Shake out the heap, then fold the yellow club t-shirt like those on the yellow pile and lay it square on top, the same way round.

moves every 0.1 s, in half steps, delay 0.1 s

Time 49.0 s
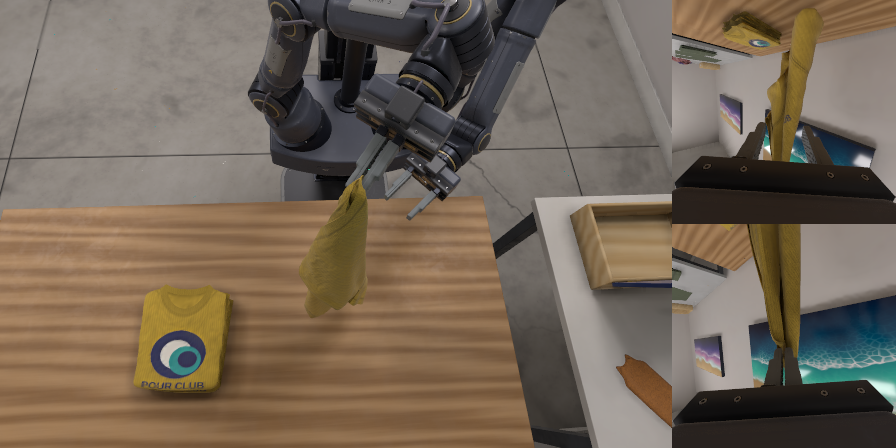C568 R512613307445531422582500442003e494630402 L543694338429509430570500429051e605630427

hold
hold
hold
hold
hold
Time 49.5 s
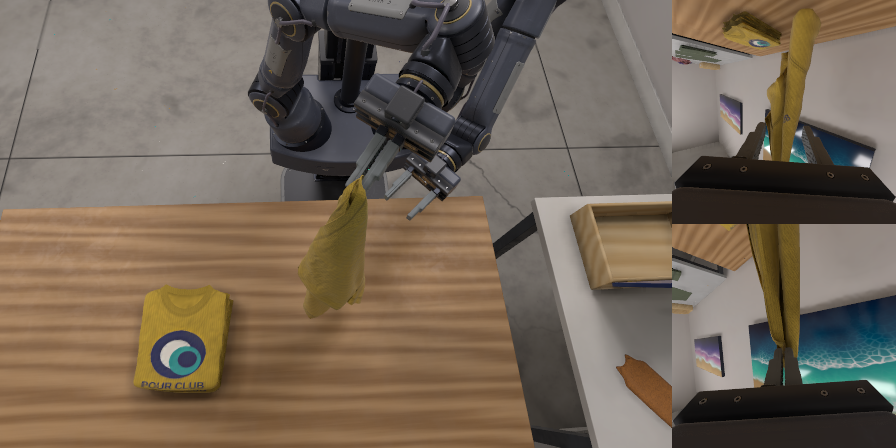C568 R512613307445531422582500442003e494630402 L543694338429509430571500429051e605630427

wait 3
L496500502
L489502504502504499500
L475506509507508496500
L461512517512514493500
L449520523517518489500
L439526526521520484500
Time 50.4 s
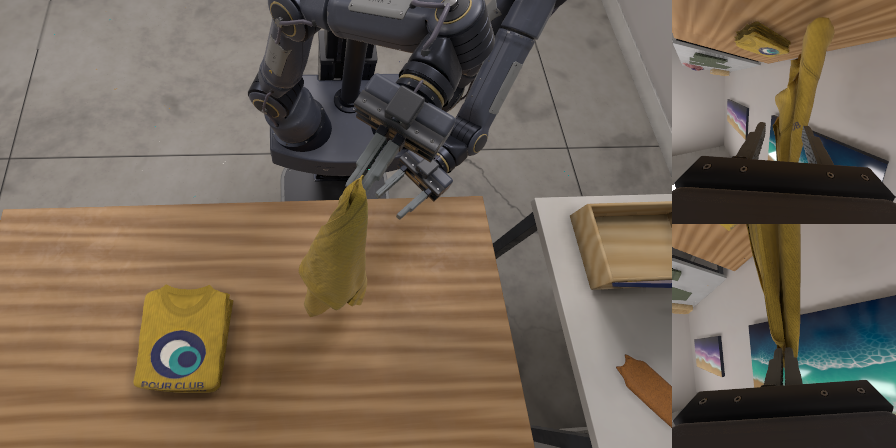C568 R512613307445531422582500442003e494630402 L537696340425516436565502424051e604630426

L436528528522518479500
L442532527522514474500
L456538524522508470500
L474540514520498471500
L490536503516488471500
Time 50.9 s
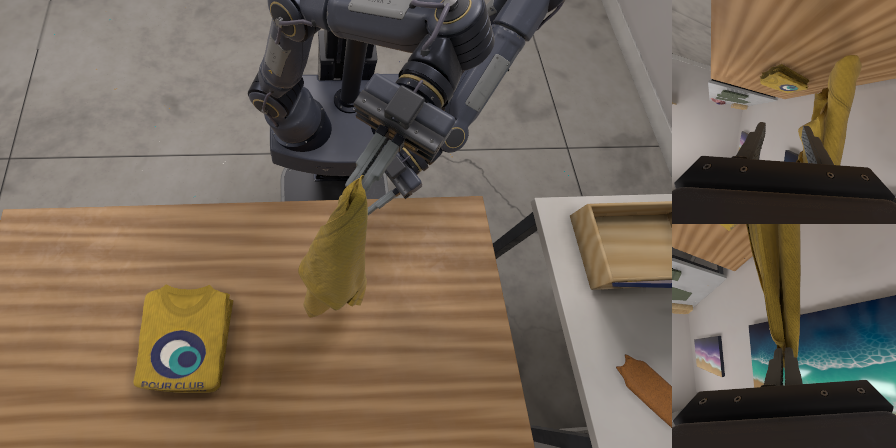C568 R512613307445531422582500442003e494630402 L523705346425544451557506418051e603629424

L499528494511480474500
L504512482503474480500
L501494472494470485500
L495474466487470493500
L488456466480472502500
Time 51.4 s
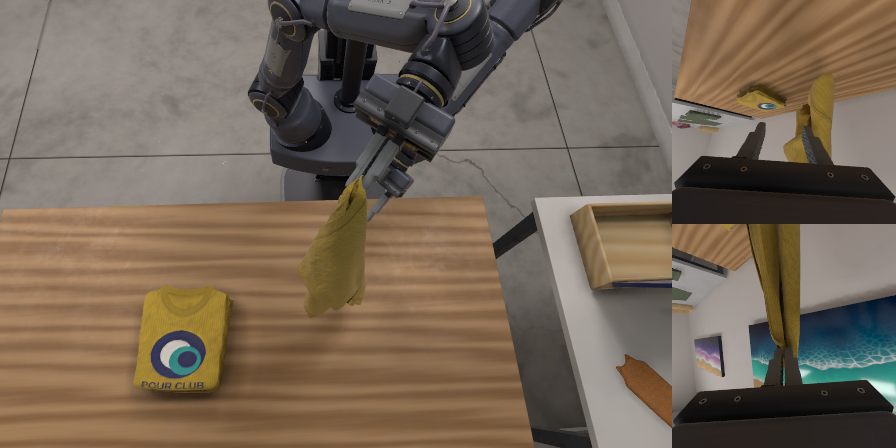C568 R512613307445531422582500442003e494630402 L523709341446559440573497432051e600629422

L481438465474474510500
L474428473471478518500
L470424482473484522500
L469424489475490525500e488498500
L470430496477494524500
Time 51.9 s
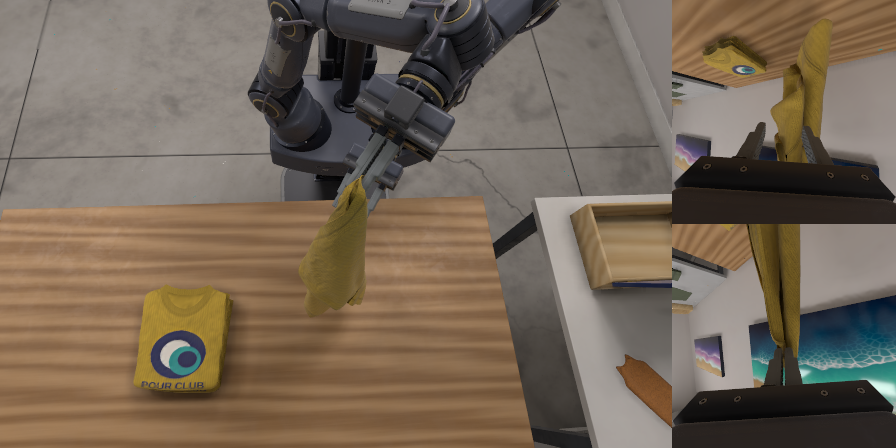C568 R512613307445531422582500442003e494630402 L517692333454536419586493449051e598629419

L473440501482496521500
L481456503488498516500
L489472504491500512500
L495486503
hold
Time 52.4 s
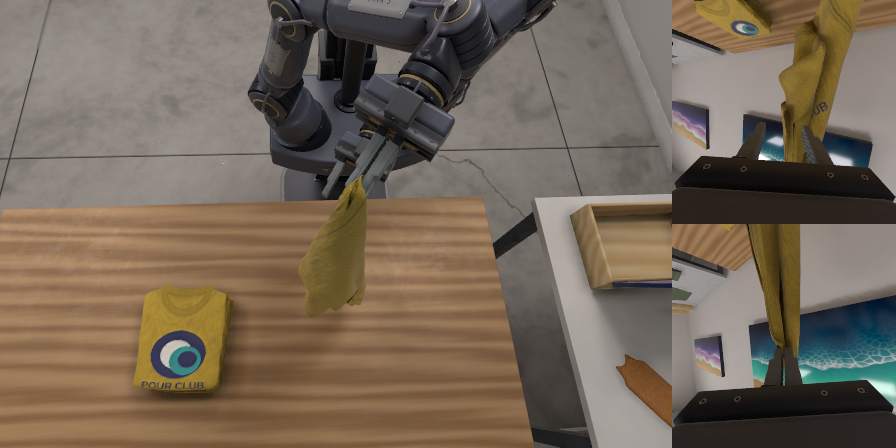C568 R512613307445531422582500442003e494630402 L512680333452517414587500451051e596628419

L499498503
hold
L499500503500500500496
L497500499
L493502492500500500489
L489502481
L483504468500500500493
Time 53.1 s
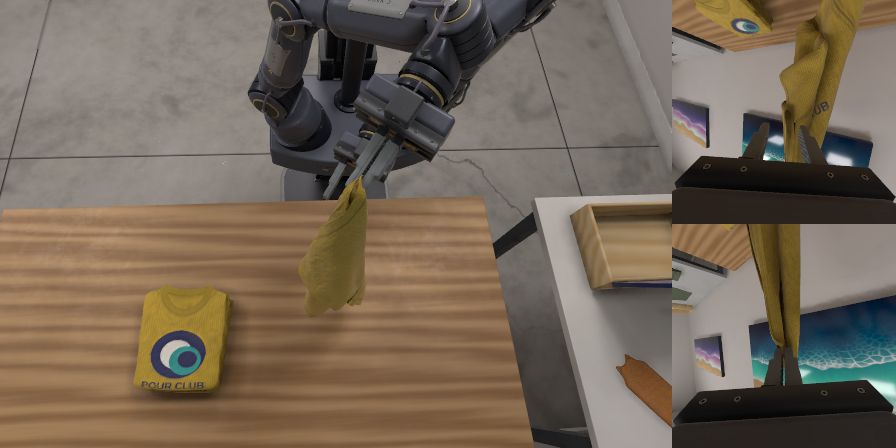C568 R512613307445531422582500442003e494630402 L511680332452517414587500451040e596628418

L479506461
L477508458500500500497
L475506459
L475506459
L476506461
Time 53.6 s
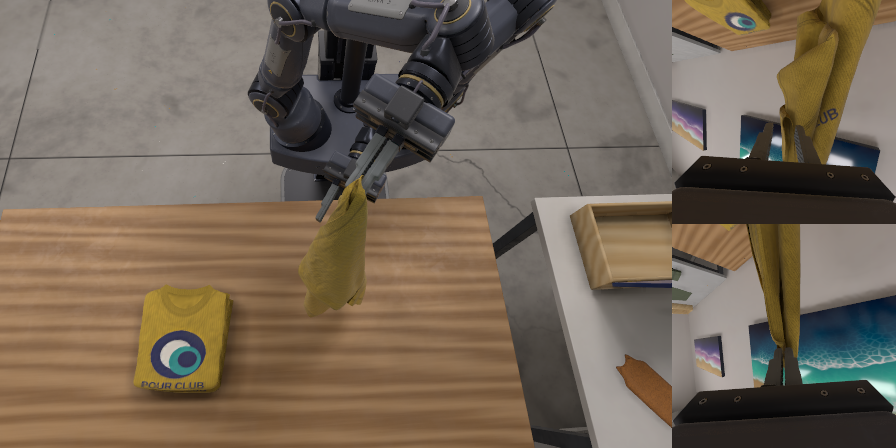C568 R512613307445531422582500442003e494630402 L506682321452518414587500451030e589629409

L476508461
L479506470
L485504481
L492500490
hold
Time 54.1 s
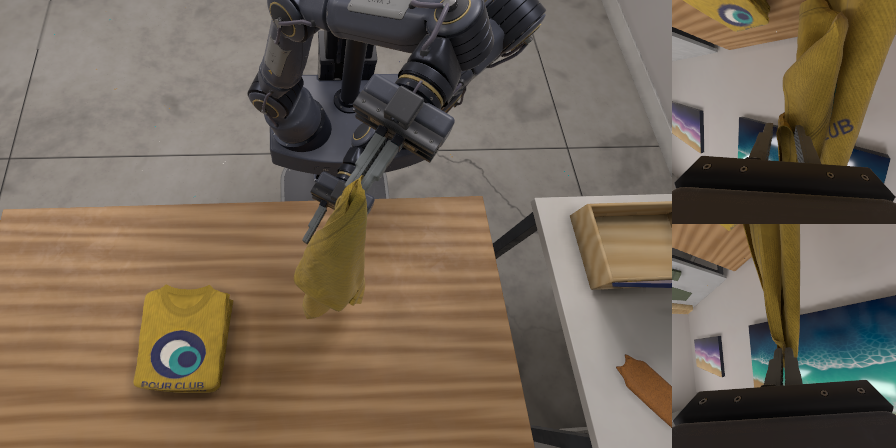C568 R512613307445531422582500442003e494630402 L501684312452518414587500451030e583631400

hold
hold
hold
hold
hold
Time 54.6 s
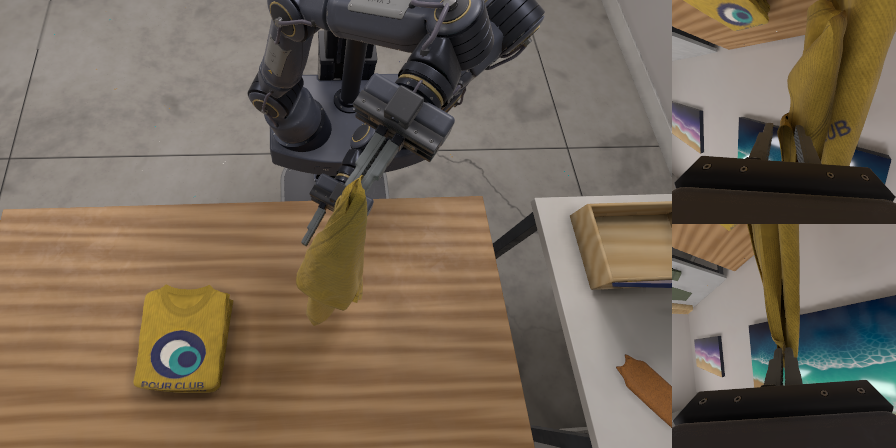C568 R512613307445531422582500442003e494630402 L501684311452517414587500451030e583631400

hold
hold
hold
hold
hold
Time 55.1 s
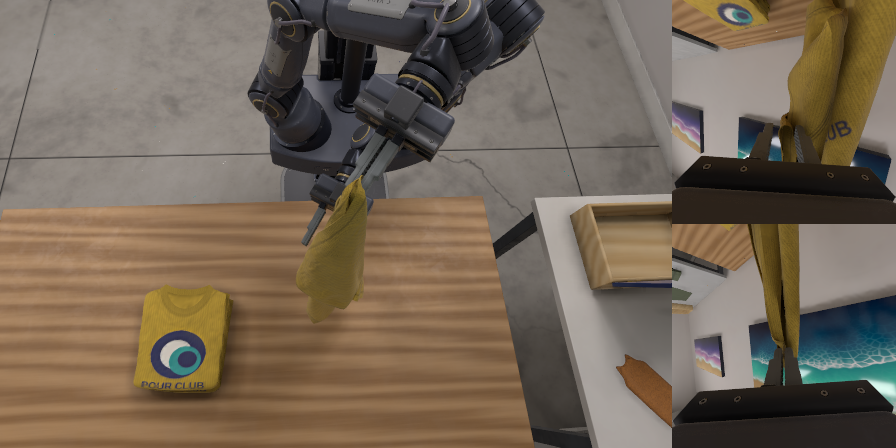C568 R512613307445531422582500442003e494630402 L501684311452517414587500451030e583631400

hold
hold
hold
hold
hold
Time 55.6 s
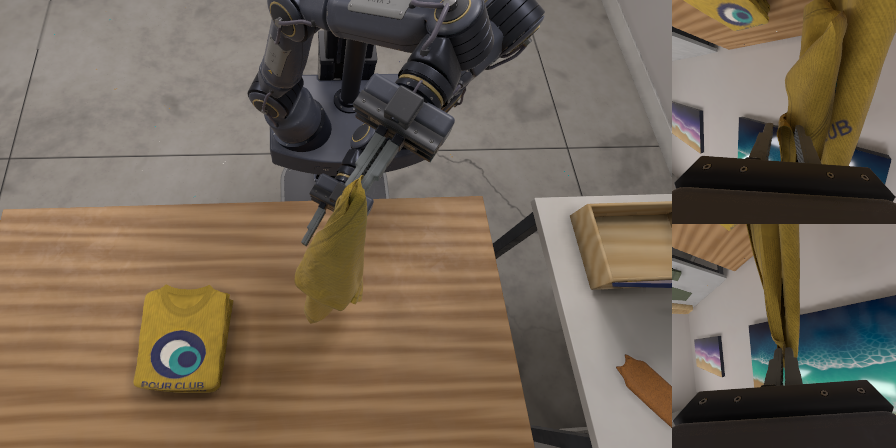C568 R512613307445531422582500442003e494630402 L501684311452517414587500451030e583631400

hold
hold
hold
hold
hold
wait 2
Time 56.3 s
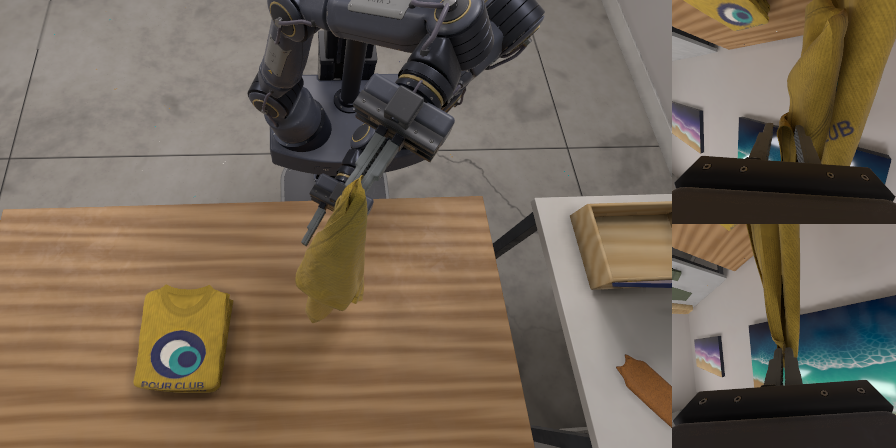C568 R512613307445531422582500442003e494630402 L501684311452517414587500451030e583631400

hold
hold
hold
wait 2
L500504504
L498510505
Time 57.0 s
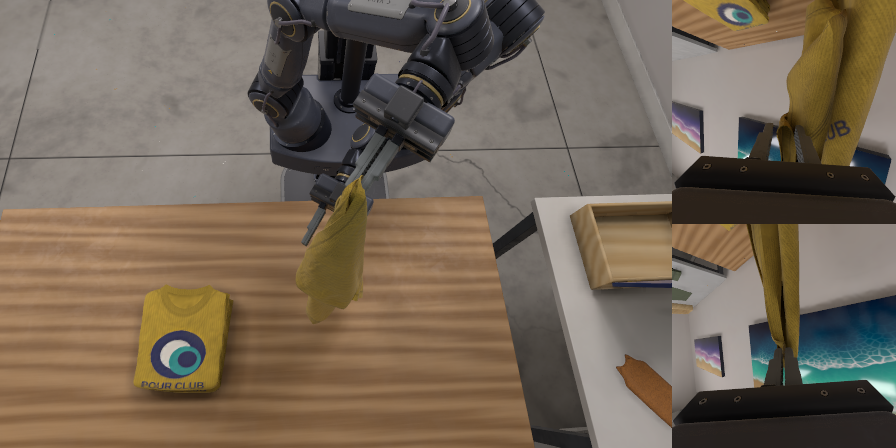C568 R512613307445531422582500442003e494630402 L501684311452517414587500451030e583631400

L498514505
L498514505
L497508506
L493502504
L492500502
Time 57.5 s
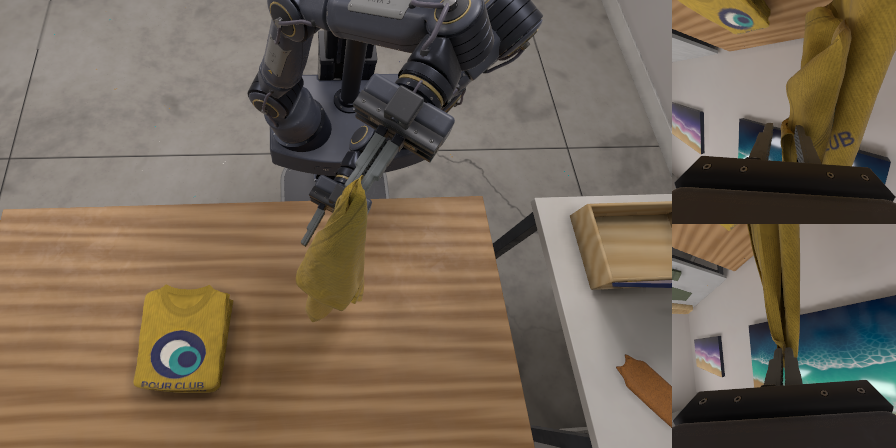C568 R512613307445531422582500442003e494630402 L500687312452517414587500451030e582631398

L492500502
hold
hold
hold
hold
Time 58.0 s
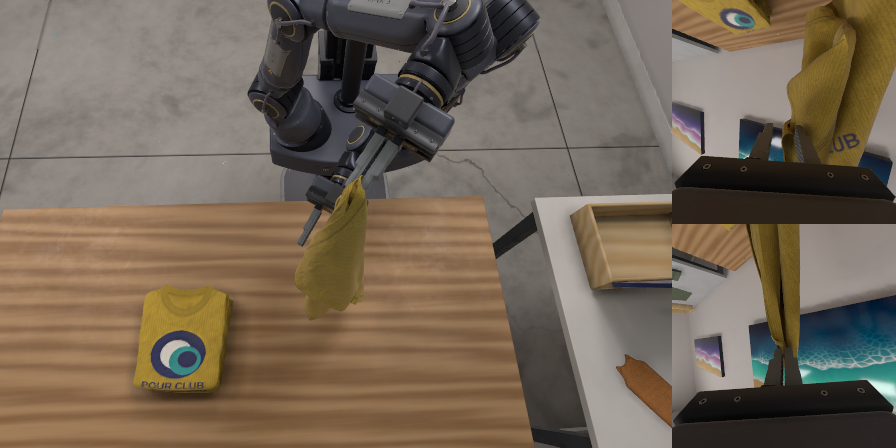C568 R512613307445531422582500442003e494630402 L499687312452517414587500451030e581631398

hold
hold
hold
hold
hold
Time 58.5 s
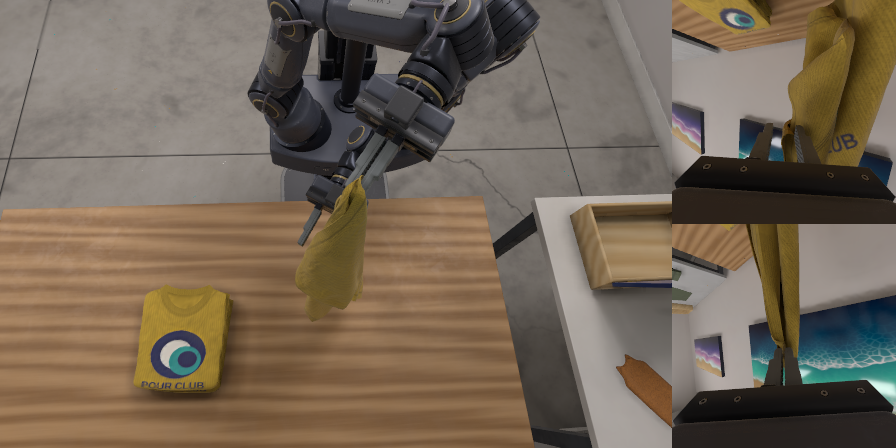C568 R512613307445531422582500442003e494630402 L499687312452517414587500451030e581631398

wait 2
L498500501
L498504501
L501508502
L501510502
L499508503
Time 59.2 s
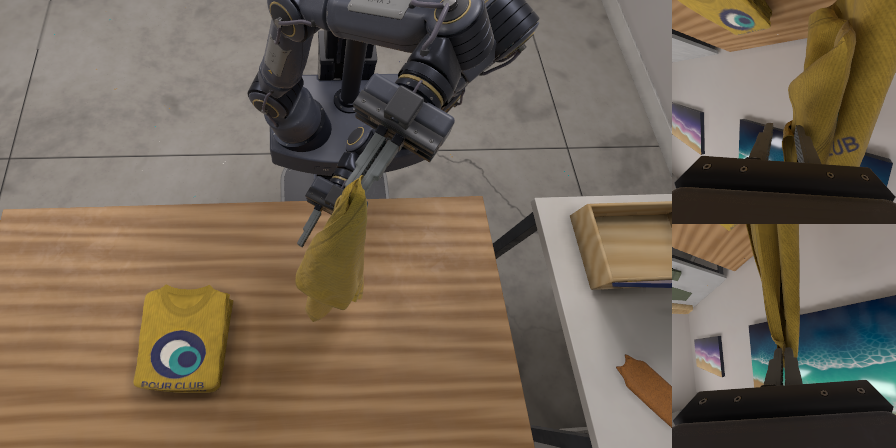C568 R512613307445531422582500442003e494630402 L499688312452517414587500451030e580632397

L499504503
L499502503
hold
hold
hold
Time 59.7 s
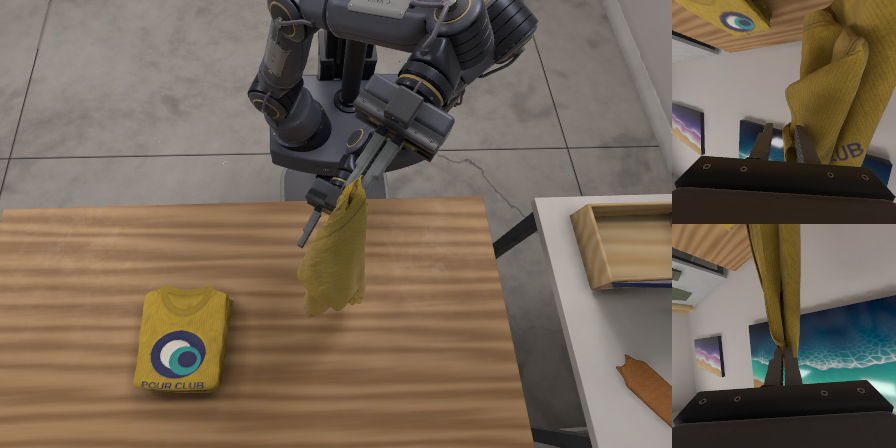C568 R512613307445531422582500442003e494630402 L499689312452517414587500451030e580632396

hold
hold
hold
hold
hold
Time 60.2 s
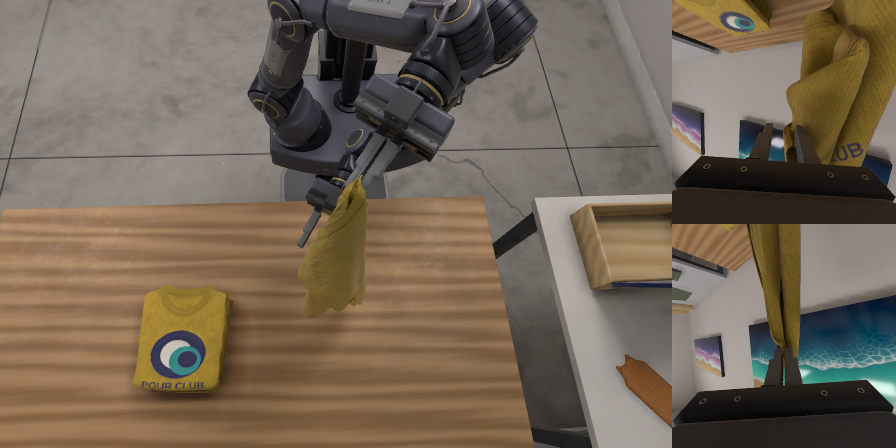C568 R512613307445531422582500442003e494630402 L499689312452517414587500451030e580632396

hold
hold
hold
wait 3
L503498501
L505498497
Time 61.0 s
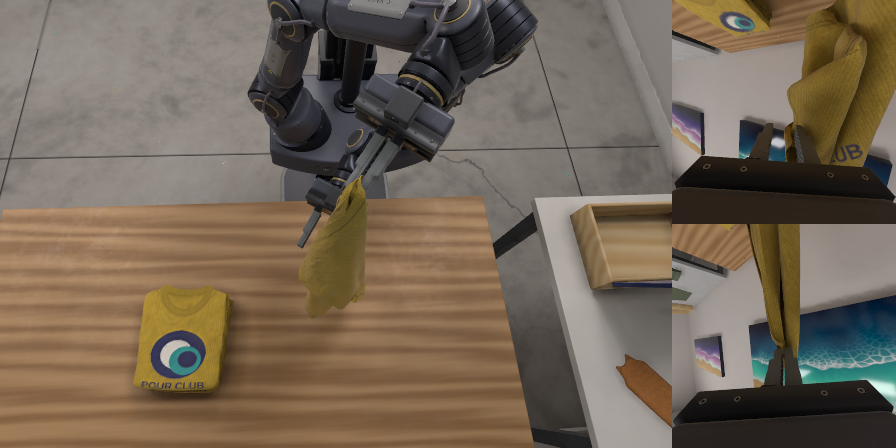C568 R512613307445531422582500442003e494630402 L499689312452517414587500451030e580632396

L508494493
L508490493
L504484495
L499480498
L496476502
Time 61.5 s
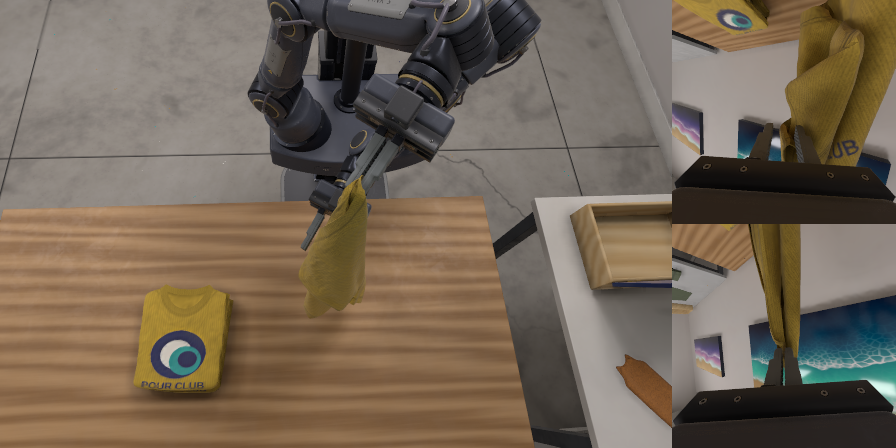C568 R512613307445531422582500442003e494630402 L500688310452518414587500451030e581632397

L497480504
L497486504
L497490504
hold
hold
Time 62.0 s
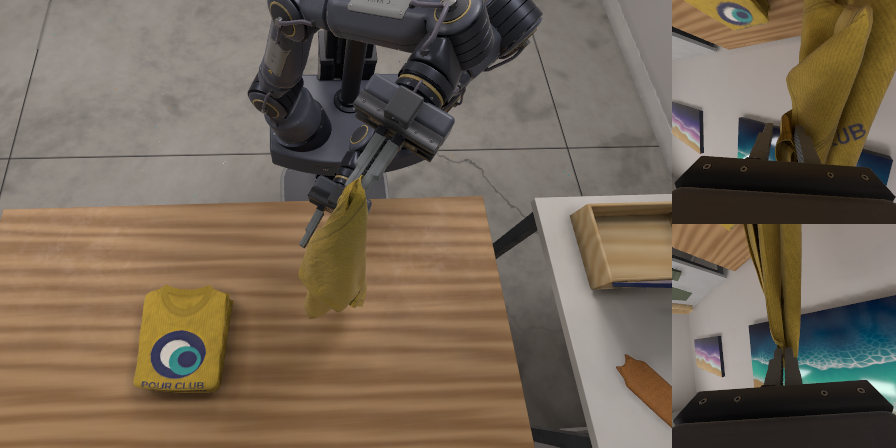C568 R512613307445531422582500442003e494630402 L500684311452518414587500451030e582631399

L499498503
hold
hold
hold
hold
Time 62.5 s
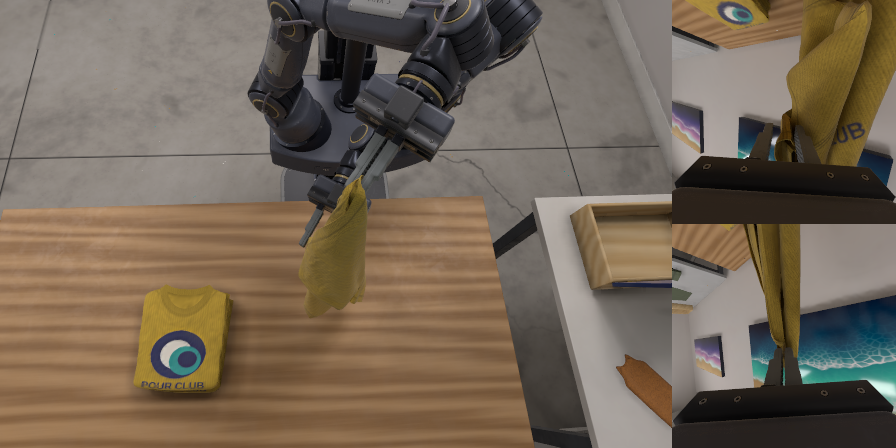C568 R512613307445531422582500442003e494630402 L500683311452517414587500451030e582631399

hold
hold
hold
hold
hold
hold
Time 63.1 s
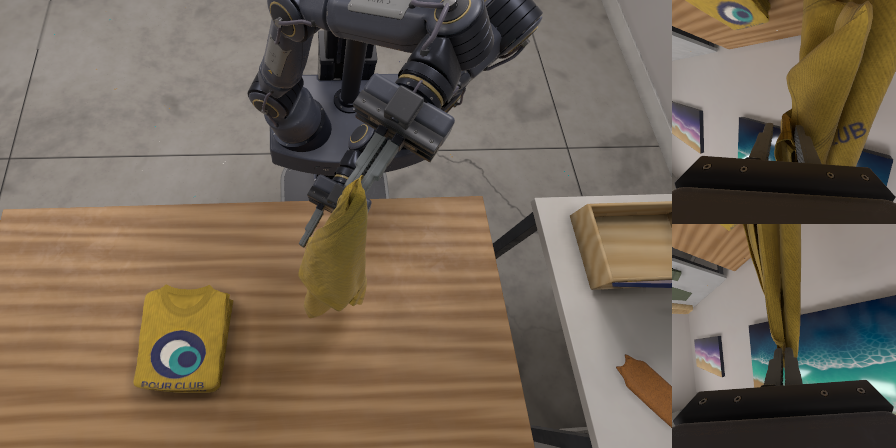C568 R512613307445531422582500442003e494630402 L500683311452517414587500451030e582631399

L498498501
L497496499500500500495
L496494497
L497494499
L498496501
hold
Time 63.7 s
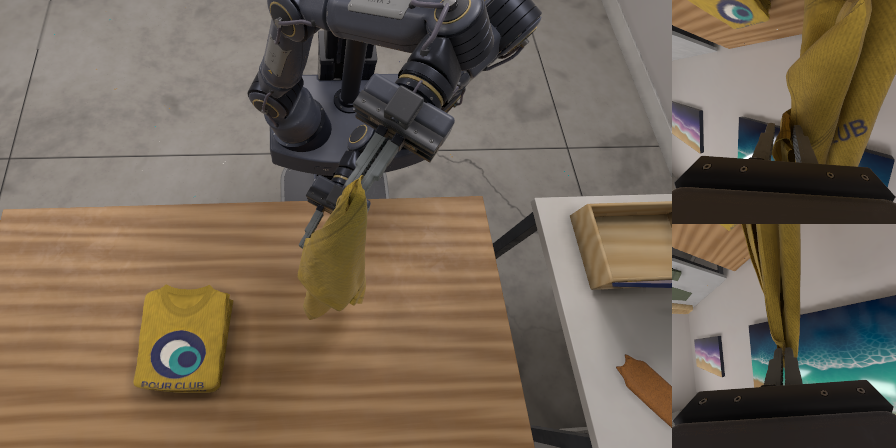C568 R512613307445531422582500442003e494630402 L499683310452518414587500451025e581631399

hold
L501498502499500498490
hold
L499498503500500500497
hold
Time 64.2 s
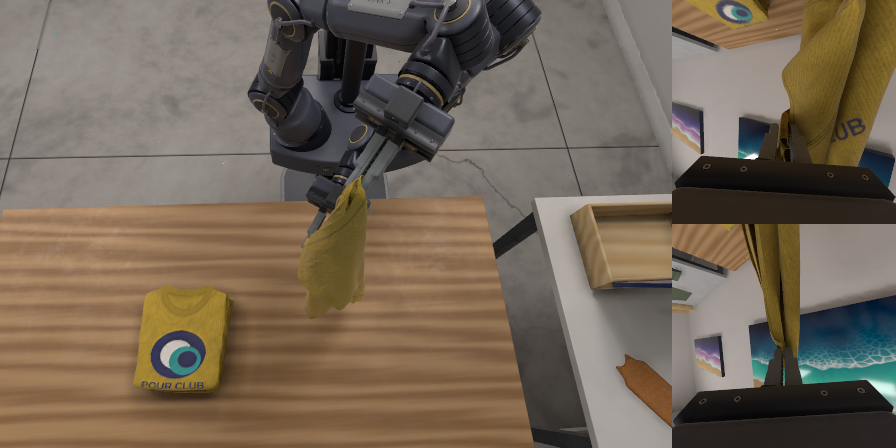C568 R512613307445531422582500442003e494630402 L499682310452518414587500451012e581631399

hold
L501498502500500500494
hold
hold
hold
L499498503498500501495
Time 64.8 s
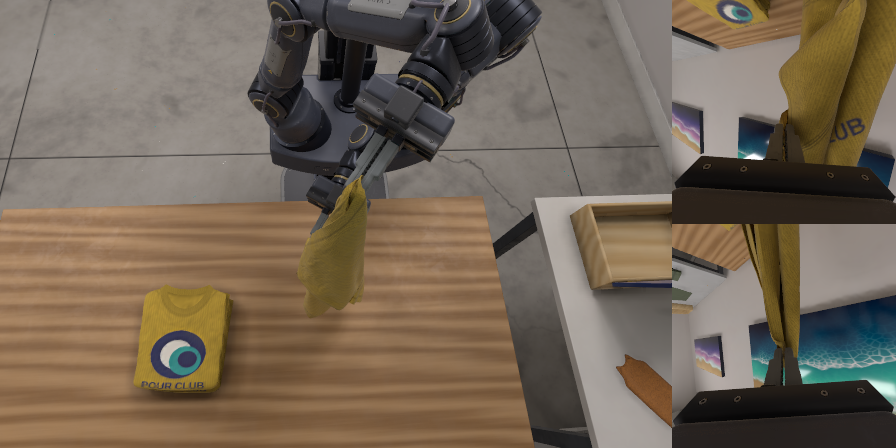C568 R512613307445531422582500442003e494630402 L499682310452518414587500451003e581631400

hold
L499500503500500500500
hold
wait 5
R496498502500496500500 L500498509
R492498502500490500500 L499496519
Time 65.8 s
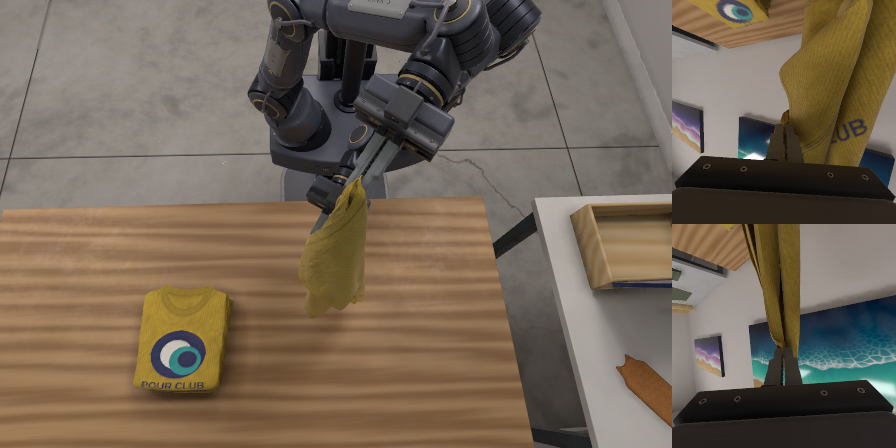C568 R512613307445531422582500442003e494630402 L499682310452517414587500451003e581631399

R485498501502480499500 L499492532500502500500
R482500501502472499500 L501490543500504500500
R479502500502470499500 L503492546500506500500
R479502500502468499500 L506490545
R481502499502466499500 L511488542500504500500
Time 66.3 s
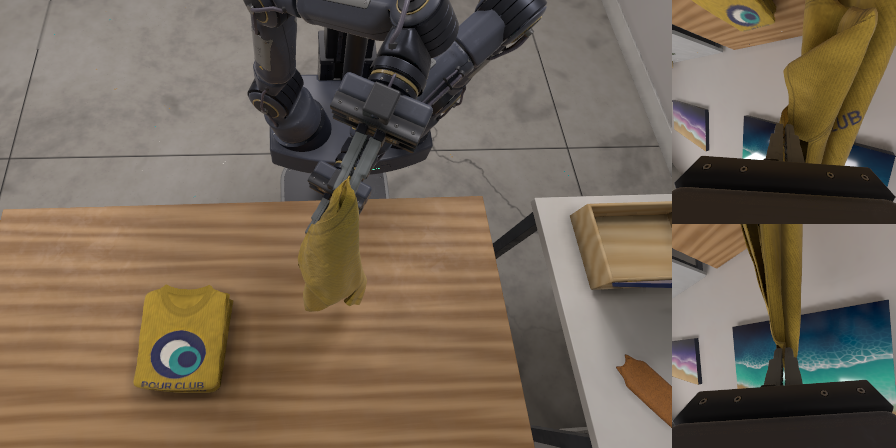C568 R508614306461532414591500459003e481627407 L499681318450517415586500449003e584629404

R483502502502466499500 L511490537500506500500
R486502503503466501500 L514490529500506500500
R483502502504466500500 L517490523500504500500
R484504504504466500500 L520490521502504499500
R484504504503468501500 L526490518502504499500
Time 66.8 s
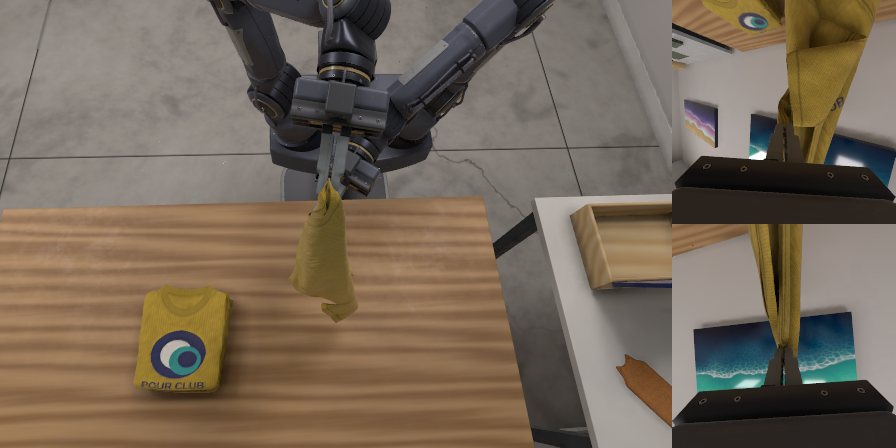C568 R503615305489535407599501489003e463627414 L503678327446517417584500445003e591628412

R482504505503468501500 L535490518501504497500
R485504506504466500500 L540490515501504497500
R486504508504466500500 L542490514502504499500
R486506508504466500500 L546490514502504499500
R489506508503466501500 L546490514502504499500
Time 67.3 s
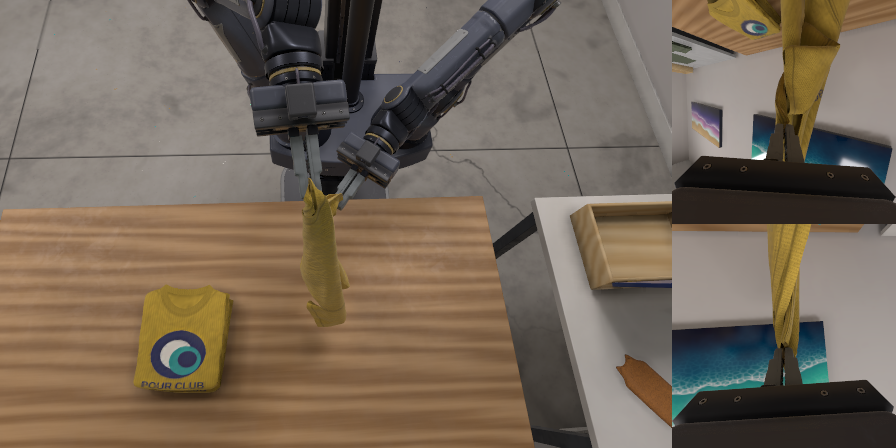C568 R499616306517538409598501519003e452629419 L512676330443519420582500442003e599629421

R491506509503468501500 L547488511
R497506511502470504500 L547486506501504497500
R501506511499470507500 L546484505498506492500
R503506510493474515500 L547482502494506485500
R499508507489480522500 L547482499492506481500
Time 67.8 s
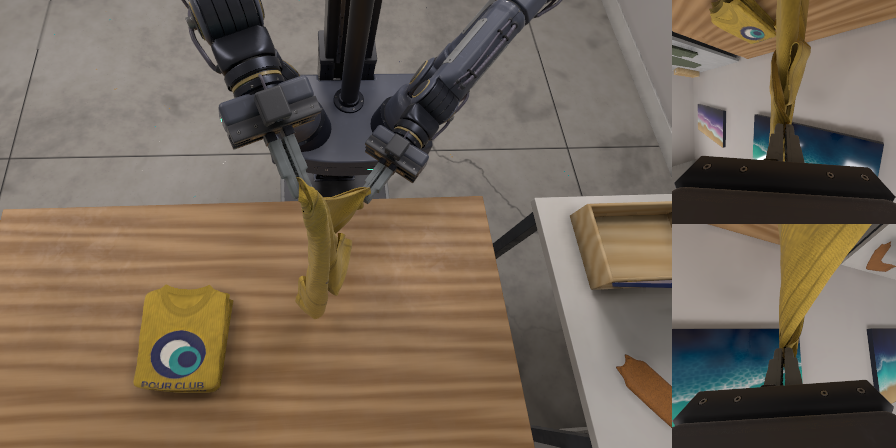C568 R497618308541540418589503546003e449630421 L524673333441522422579498439003e607631432

R499506507488486520500 L542484498491506484500
R499504507492490514500 L533486498493504488500
R501504506493492513500 L528488496494504489500
R499506507493492513500 L530486493495502487500
R501506506489488517500 L536480492493504483500
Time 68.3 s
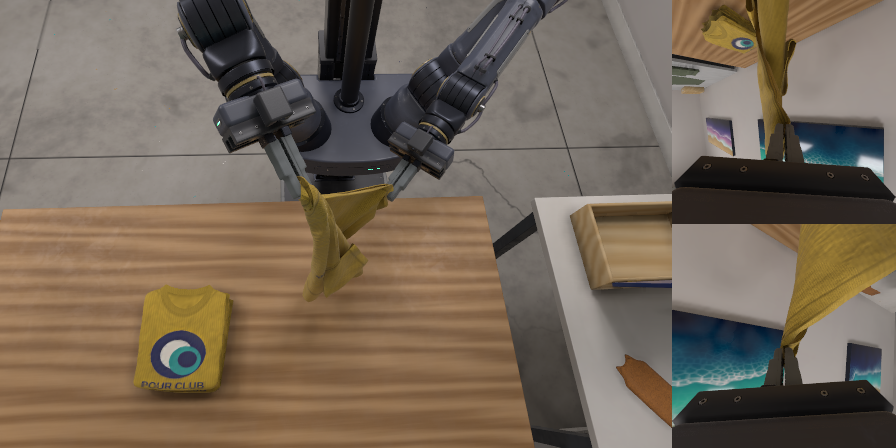C568 R497620309545540421580520556003e448631422 L534669332441525423576484436003e614634437

R499508510486486521500 L548474488491506480500
R500512509487484526500 L551472488490508478500e567542481
R500510509487482526500 L548472488490506478500
R500510509487482526500 L545468487490506478500
R499508510486484524500 L539466488490506478500
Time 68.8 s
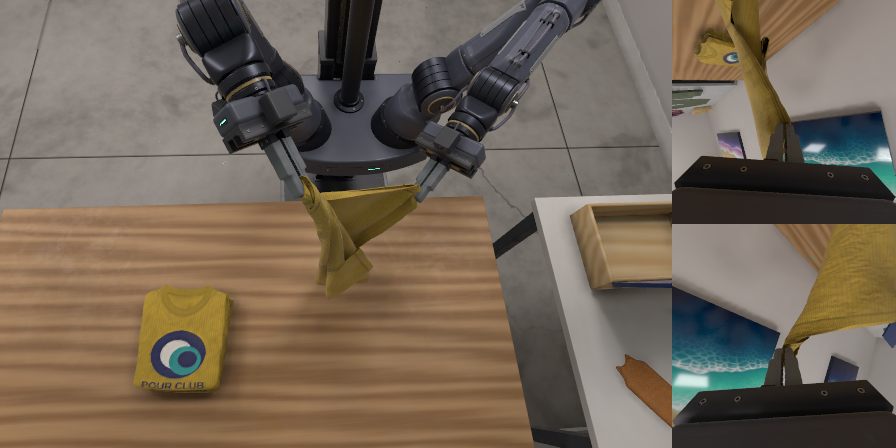C568 R497623310548541422566542563003e446631424 L546663329442530424567466435003e629643434

R499508510486484524500 L535466490489508476500
R500506509487484523500 L533464489487508473500
R500508509487484523500 L531462490486508471500
R500508509487484523500 L529460491486508471500
R500508509487484523500 L527460492486508471500
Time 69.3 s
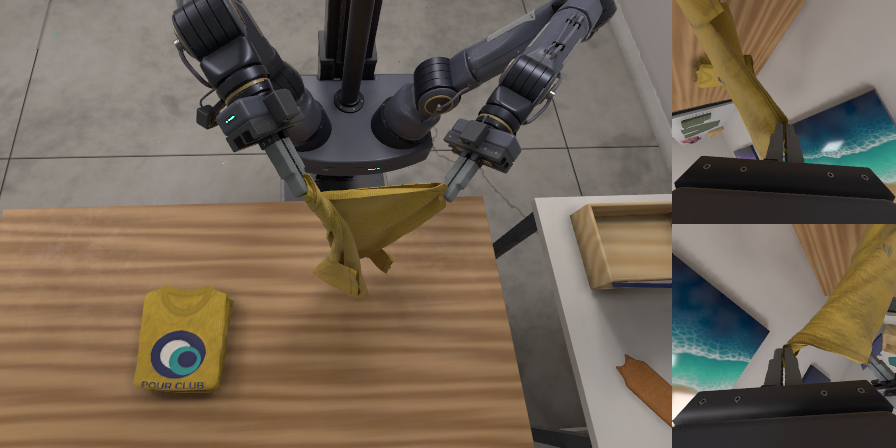C568 R497626312551542424545562564003e445632425 L555654325444536425552445435003e635648429

R500506509487484523500 L526458490486510471500
R500506509486486521500 L524454489486510471500
R500506509488486520500 L522452490486508471500
R500504509489486522500 L520452491486508471500e490494478
R500504509487484523500 L520450491485508469500
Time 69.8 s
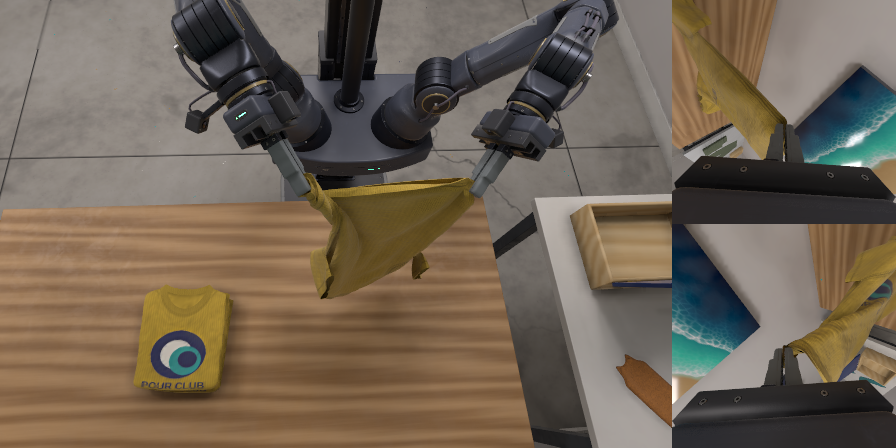C568 R498628314552543427522576561003e445632426 L562643322448542425530427439003e635648425

R502504508486484521500 L519450489486508471500
R502504508488486520500 L515450490487508473500
R502504508491490516500 L508460493489506481500
R501502506494492510500 L505474497492504486500
L503486501e489490501
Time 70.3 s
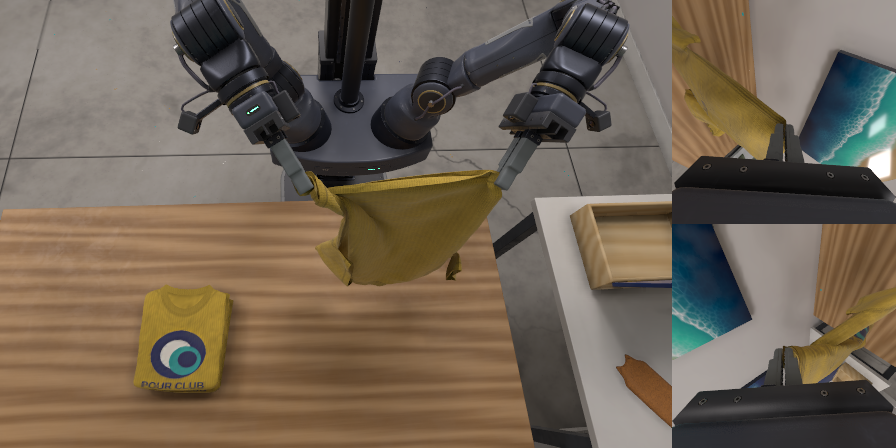C568 R498629315553546429500584554003e445632426 L566631319453546424506416446003e630645420

R499498503499500503500 Le493494504
hold
hold
L501498502
hold
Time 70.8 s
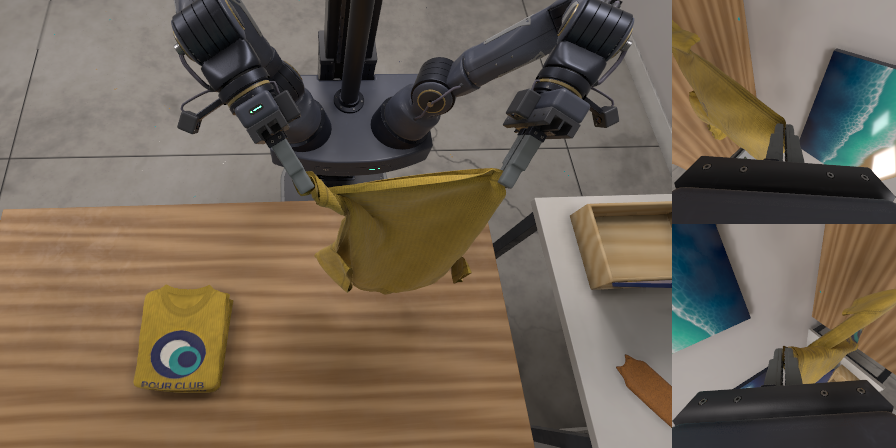C568 R498630315553546429497585553003e445632426 L567630319454546424503415447003e629644420

hold
hold
hold
hold
hold
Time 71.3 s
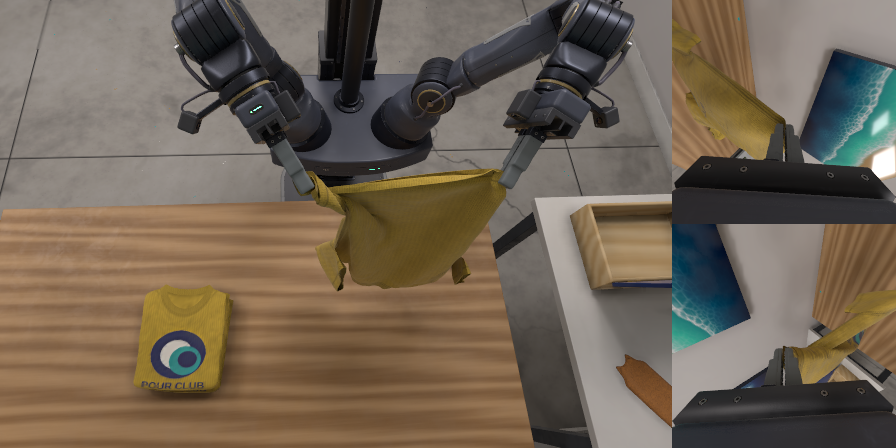C568 R498630315553546429497585553003e445632426 L567630318454546424503415447003e629644420

hold
hold
hold
hold
hold
